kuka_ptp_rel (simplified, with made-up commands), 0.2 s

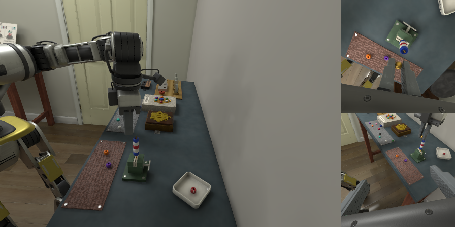R joints 54 62 -15 114 -56 84 -45, 376 -191 272, 15 84 -52, 96 -1 27, 110. L joints 103 17 -89 62 -80 100 88, 540 94 161, 0 0 -100, 66 -75 0, 13. Torso joints 393. Camera 789 -239 442, -32 81 -48, 91 41 9

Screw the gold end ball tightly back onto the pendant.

R: PTP_REL {A1 0.02, A2 0.01, A3 0.01, A4 0.06, A5 0.00, A6 -0.02, A7 0.05}
L: PTP_REL {A1 -0.23, A2 -1.34, A3 -0.51, A4 -4.51, A5 -0.58, A6 -0.21, A7 0.89}
L: GRIP(10.2)
